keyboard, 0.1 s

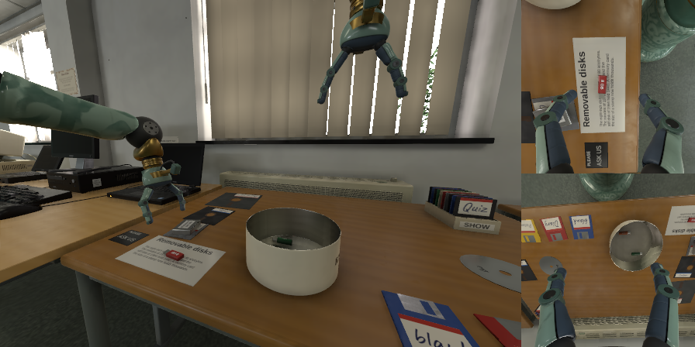R 137 -71 257, 0 100 0, -94 0 34, 83, tips 0 -49 96, 0 49 97. L -197 140 350, 26 96 -12, -43 0 -90, 64, tips 0 38 97, 0 -37 97. Camera 252, 0 16 99, 100 0 0

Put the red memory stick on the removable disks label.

L> r1
